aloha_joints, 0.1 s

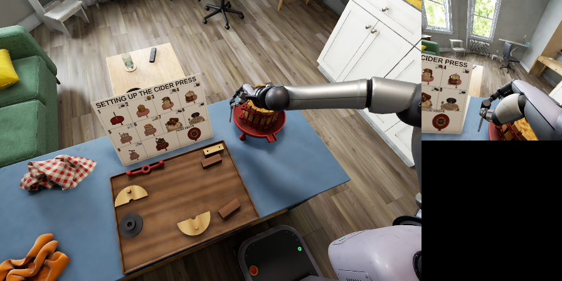R joints 127 4 45 81 84 34 -56, 634 96 272, 24 51 -82, 91 -41 1, 7, tips 13 27 104, 13 53 105, 6 38 52, -8 36 47. Torso joints 731. Base. Camera 208 348 850, 46 -18 -87, -36 -93 0
[2.222, 0.067, 0.778, 1.413, 1.472, 0.589, -0.977, 0.08, 0.013, 0.027, 0.104, 0.013, 0.053, 0.105, 0.006, 0.038, 0.052, -0.008, 0.036, 0.047, 0.731, 0.000, 0.000, 0.000]

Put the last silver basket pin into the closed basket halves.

[2.257, 0.155, 0.786, 1.377, 1.575, 0.654, -1.097, 0.00, 0.015, 0.035, 0.102, 0.014, 0.046, 0.103, 0.006, 0.038, 0.052, -0.008, 0.037, 0.046, 0.731, 0.000, 0.000, 0.000]
